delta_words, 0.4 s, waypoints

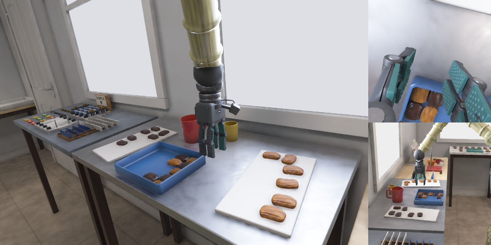R 51 312 655, -4 100 -2, -65 -4 -76, 50. Base. Camera 391, -4 32 95, 99 12 0

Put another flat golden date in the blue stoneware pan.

R right 159 down 11 away 16 tipaway 1 ccw 2 tipright 2 B500500500
